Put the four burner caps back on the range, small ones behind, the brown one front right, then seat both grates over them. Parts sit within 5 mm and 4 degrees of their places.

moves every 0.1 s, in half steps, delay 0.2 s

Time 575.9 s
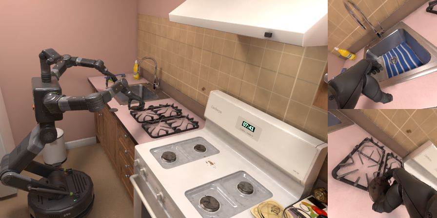C525 R460685639500600500594500533078t515501624i521594625m504593626r490541611l473593608e408642558 L391685760500600500423500436076t515499625i521408625m504408625r487407622l472407608e291635762

B500434500
B500434500
B500434499
B500436500
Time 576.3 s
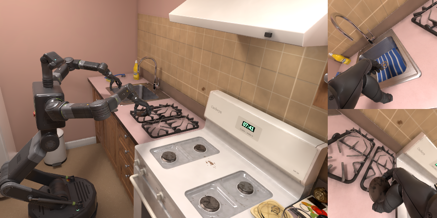C525 R474685614500600500594500533078t515501624i521594625m504593626r490541611l473593608e422642534 L405685735500600500423500436076t515499625i521408625m504408625r487407622l472407608e305636738

B500438500
B500440500
B500444499
B500448499
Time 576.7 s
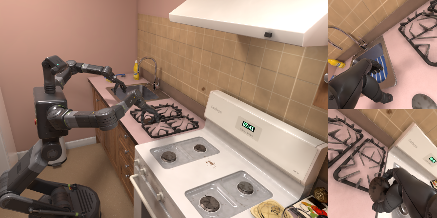C525 R487686589500600500594500533078t515501624i521594625m504593626r490541611l473593608e435642509 L419685711500600500423500436076t515499625i521408625m504408625r487407622l472407608e319636714

B499454500
B499460500
B500468500
B501474500
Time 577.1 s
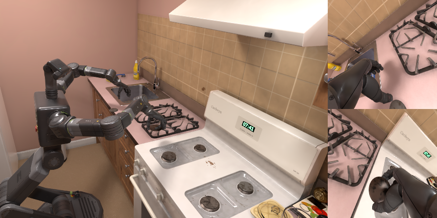C525 R498686570500600500594500533078t515501624i521594625m504593626r490541611l473593608e446642489 L430685691500600500423500436076t515499625i521408625m504408625r487407622l472407608e330636694

B500482500
B500489500
hold
hold
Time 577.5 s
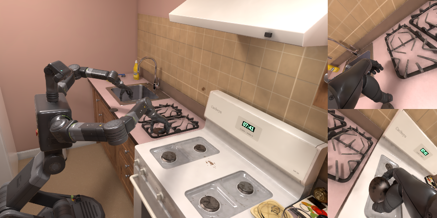C525 R503686561500600500594500533078t515501624i521594625m504593626r490541611l473593608e452642479 L435685683500600500423500437076t515499625i521408625m504408625r487407622l472407608e336636684

hold
hold
hold
hold
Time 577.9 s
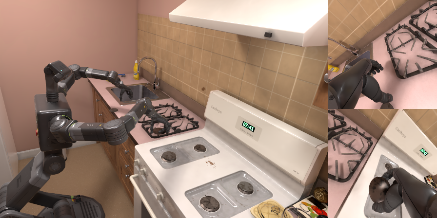C525 R503685561500600500594500533078t515501624i521594625m504593626r490541611l473593608e453642478 L434685683500600500423500436076t515499625i521408625m504408625r487407622l472407608e337636683

hold
hold
L486502502501494496500
L476506503501486490500
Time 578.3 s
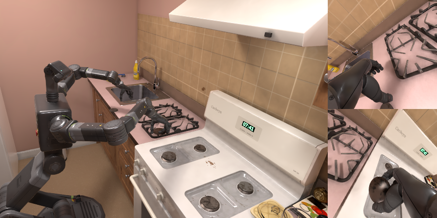C525 R503686561500600500594500533078t515501624i521594625m504593626r490541611l473593608e453642478 L435685682500600500423500437076t515499625i521408625m504408625r487407622l472407608e337636683

L462510505500476486500
L454512506502472484500
L450516507503470481500
L450516507503468479500
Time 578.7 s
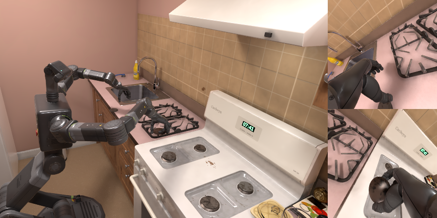C525 R503686561500600500594500533078t515501624i521594625m504593626r490541611l473593608e453642478 L430687684508600501431506428076t515499625i521408625m504408625r487407622l472407608e332637684

L450516507501468480500
L452516507501468480500
L452516505501468482500
L452516505501468482500e472514500
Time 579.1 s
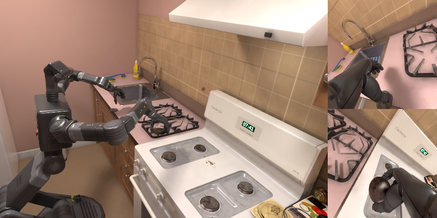C525 R503685561500600500594500533078t515501624i521594625m504593626r490541611l473593608e453642478 L420690686522597506451516414076t515499625i521408625m504408625r487407622l472407608e322642686

L452516507503468479500
L454518506503470479500
L460534504502474484500
L472548502501482490500
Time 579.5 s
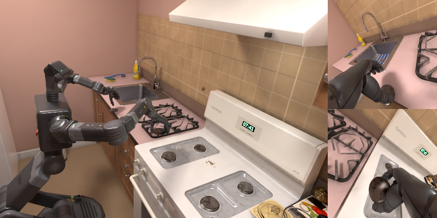C525 R503686561500600500594500533078t515501624i521594625m504593626r490541611l473593608e453642478 L411694688534593514475523406076t515499625i521408625m504408625r487407622l472407608e316646686

L484550502
L494540499
L498522498500500500500
hold
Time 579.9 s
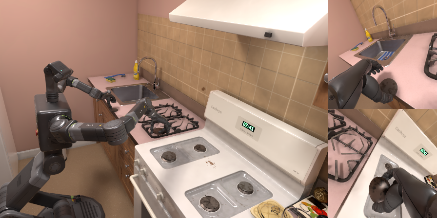C525 R503685561500600500594500533078t515501624i521594625m504593626r490541611l473593608e453642478 L406702688538591518487525404076t515499625i521408625m504408625r487407622l472407608e313651686

hold
hold
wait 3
L498498502
hold
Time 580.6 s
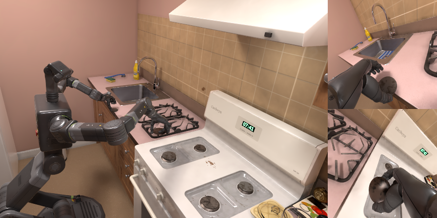C525 R503685561500600500594500533078t515501624i521594625m504593626r490541611l473593608e453642478 L406705688538591518487525404076t515499625i521408625m504408625r487407622l472407608e314652687

hold
L498496498
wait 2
Lt500502500i500496500m500495500r500513500
Lr498512501
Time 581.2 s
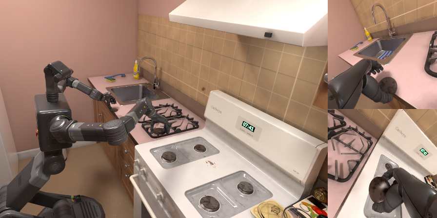C525 R503685561500600500594500533078t515501624i521594625m504593626r490541611l473593608e453642478 L406705689538591518487525404076t515499625i521408625m504408625r487407622l472407608e313652687

Li500496500r497514499
Lr499513498
Lr500513498
Lr501513497
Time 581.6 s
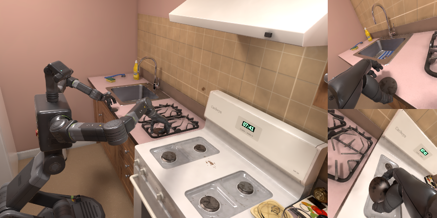C525 R503685561500600500594500533078t515501624i521594625m504593626r490541611l473593608e453642478 L406705689538591518487525404083t515501625i521403626m504403625r485422622l472407608e313652687

Lr501512496
Lr501512496
Lr501510497
Lr501509497
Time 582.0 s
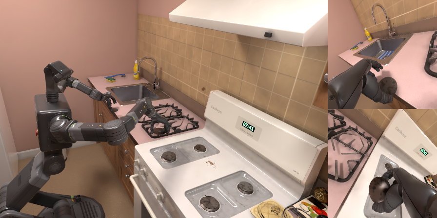C525 R503685561500600500594500533078t515501624i521594625m504593626r490541611l473593608e453642478 L406705689538591518487525404083t515501625i521403626m504403625r487438617l472407608e313652687

Lr501509497
Lr501508497
Lr501508497
L500506498500498500500
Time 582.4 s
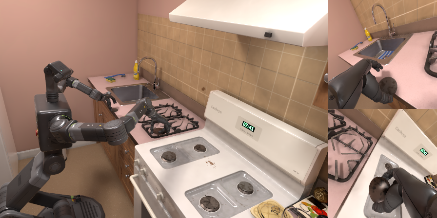C525 R503685561500600500594500533078t515501624i521594625m504593626r490541611l473593608e453642478 L406705689538591518487525404083t515501625i521403626m504403625r488450614l471407608e313652687

L501518496r501504498
L501526494
L499526496498500500500e510500503
L498518498
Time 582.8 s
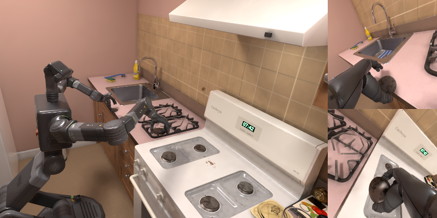C525 R503685561500600500594500533078t515501624i521594625m504593626r490541611l473593608e453642478 L407708688538591518488525404083t515501625i521403626m504403625r489457611l472407608e315653687

L498512498500500500500
L498512498
L498512498
L500508498
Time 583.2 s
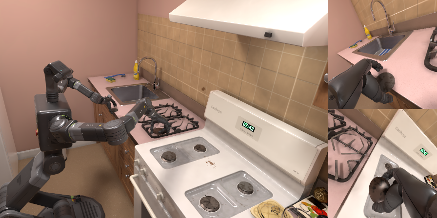C525 R503685561500600500594500533078t515501624i521594625m504593626r490541611l473593608e453642478 L407712688538591518488524404083t515501625i521403626m504403625r489458610l472407608e316653687

Lr500500501
hold
Lr500500501
hold
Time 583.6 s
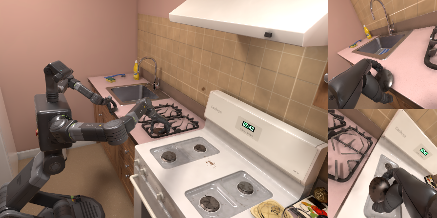C525 R503686561500600500594500533078t515501624i521594625m504593626r490541611l473593608e453642478 L407714688537591518488524404083t515501625i521403626m504403625r489458611l472407608e317654687

L498498500t500495500i500503500m500507500
Lt499483500i500504500m500509500
Lt499484500i500504500r500500499
Lt500485499i500504500m500504500
Lt501481499i500504500m500507500r500499499
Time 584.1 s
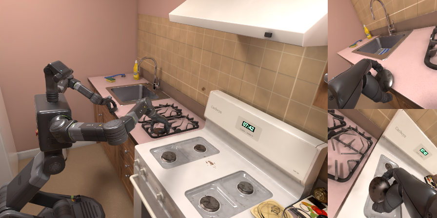C525 R503685561500600500594500533078t515501624i521594625m504593626r490541611l473593608e453642478 L407714688538591518488524404072t515495625i521406626m504409625r489458611l472407608e317654687

Lt500479498i500505500m500509499
Lt500479498i500507500
Lt499480498i499509501r500500501
Lm501509500
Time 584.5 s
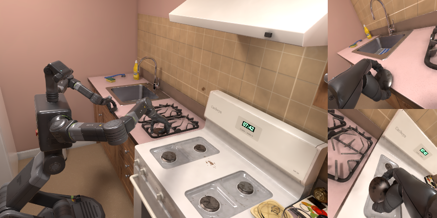C525 R503685561500600500594500533078t515501624i521594625m504593626r490541611l473593608e453642478 L407714688537591518488524404066t515488625i521407625m504407625r489458610l472407608e317654687

hold
hold
L500482500
L505464503
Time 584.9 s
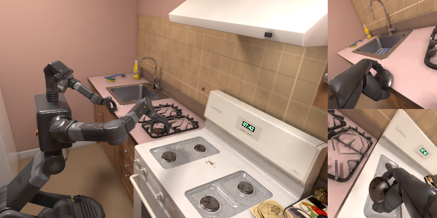C525 R503685561500600500594500533078t515501624i521594625m504593626r490541611l473593608e453642478 L407714688537591518488524404066t513488625i521407626m504406625r489458610l472407608e317654687

L518446510t503481498i500505500
L532434516500502500500t504481498i500506500
L545426516501508504500i500508500e520464497
L548430513499514510500t502482498i500509501
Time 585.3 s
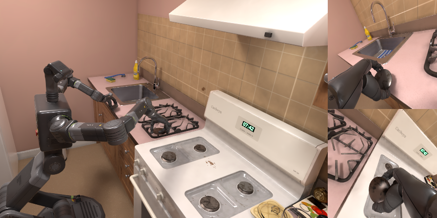C525 R503685561500600500594500533078t515501624i521594625m504593626r490541611l473593608e453642478 L409706690538591518488524404066t514487625i521407625m504406626r489458611l472407608e317652687

L545446504500522514500t500482498
L537466493498530516500t498482498
L533474487499534518500
L531476488499532520500
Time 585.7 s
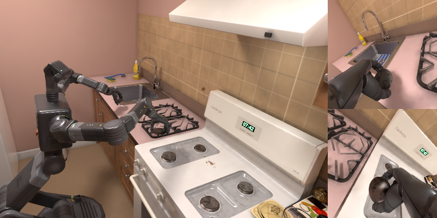C525 R503686561500600500594500533078t515501624i521594625m504593626r490541611l473593608e453642478 L419695691532594513474522406066t515487625i522407625m504406626r489458611l472407608e321645686

L531476488499532520500
L532478485499534520500e525478494
L532478485499534520500e527472492
L533476487499534518500
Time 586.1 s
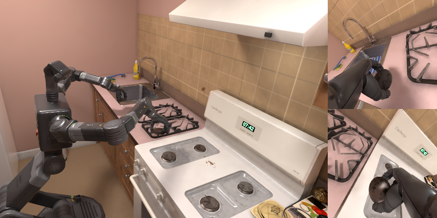C525 R503685561500600500594500533078t515501624i521594625m504593626r490541611l473593608e453642478 L425690689520598505450515415066t513487625i522407625m504406626r489458611l472407608e326642685

L531476488497532519500
L527480488498528516500
L521484489500522514500
L513488492499516508500
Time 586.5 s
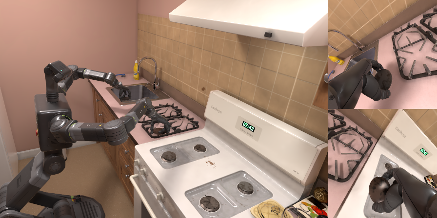C525 R503685561500600500594500533078t515501624i521594625m504593626r490541611l473593608e453642478 L432686686506600500429504430066t513487625i522407625m504406626r489458611l472407608e332637684

L505492495
L500496500500502500500
hold
hold
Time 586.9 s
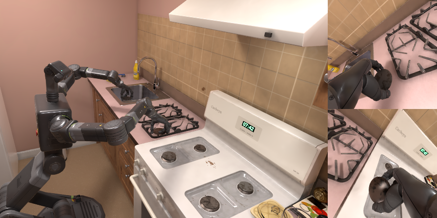C525 R503685561500600500594500533078t515501624i521594625m504593626r490541611l473593608e453642478 L435685685501600500423500437066t513487625i522407625m504406626r489458611l472407608e336635683

hold
hold
hold
L496498499
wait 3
B500499500
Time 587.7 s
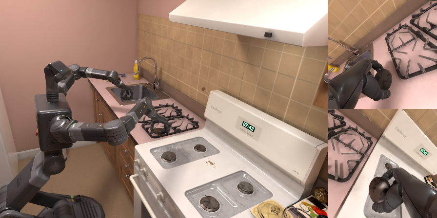C525 R503685561500600500594500533078t515501624i521594625m504593626r490541611l473593608e453642478 L434685685501600500423500437066t513487625i522407625m504406626r489458611l472407608e336636683

B501494500
L498496498500500502500 B502487500
B503480499
B504474499
B505468499
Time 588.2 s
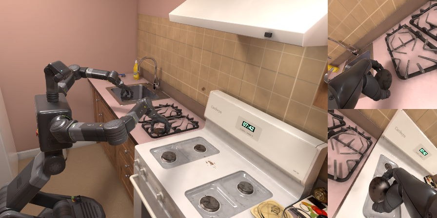C525 R504685560500600500594500533078t515501624i521594625m504593626r490541611l473593608e454642476 L435685684501600500423500437066t513487625i522407625m504406626r489458611l472407608e338635681

B506462499
B507457499
B507452499
B508448499
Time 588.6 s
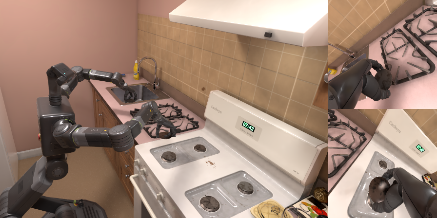C525 R513685548500600500595500533078t515501624i521594625m504593626r490541611l473593608e463642465 L445685672500600500422500437066t513487625i522407625m504406626r489458611l472407608e347635670

B509443499
B509439499
B509437498
B510434498
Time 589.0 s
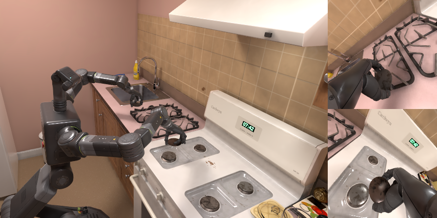C525 R527685530500600500595500532078t515501624i521594625m504593626r490541611l473593608e477642446 L459685654500600500422500437066t513487625i522407625m504406626r489458611l472407608e362635652

B510433498
B510432499
B510433499
B511433498
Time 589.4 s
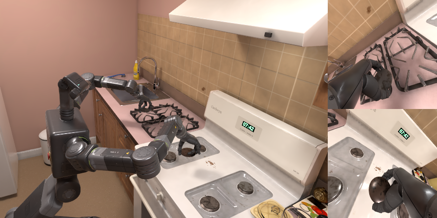C525 R545685506500600500595500532078t515501624i521594625m504593626r490541611l473593608e494642423 L477685630500600500422500437066t513487625i522407625m504406626r489458611l472407608e380635629

B510434498
B510435499
B509439499
B509442498
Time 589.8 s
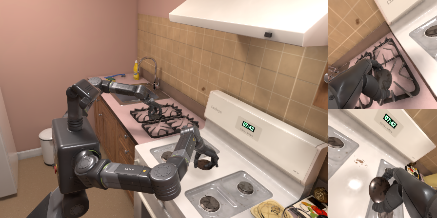C525 R561685484500600500595500531078t515501624i521594625m504593626r490541611l473593608e511642399 L494685609500600500422500438066t513487625i522407625m504406626r489458611l472407608e398635605

B508445498
B508449499
B507455499
B506461499
